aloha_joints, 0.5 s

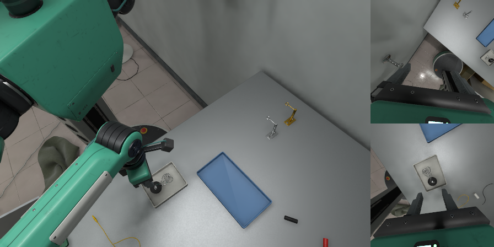R joints 95 46 -103 136 -94 81 -140, 386 -158 137, 0 0 -100, 76 -65 0, 50. L joints 2 127 16 120 131 -85 33, 402 376 402, 0 0 -100, 0 -100 0, 110. Torso joints 623. Camera 651 -267 744, -34 42 -84, 88 46 -12
[0.035, 2.221, 0.280, 2.097, 2.283, -1.484, 0.578, 1.00, 1.667, 0.800, -1.801, 2.369, -1.642, 1.410, -2.435, 0.45, 0.623]

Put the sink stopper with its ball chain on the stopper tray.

done
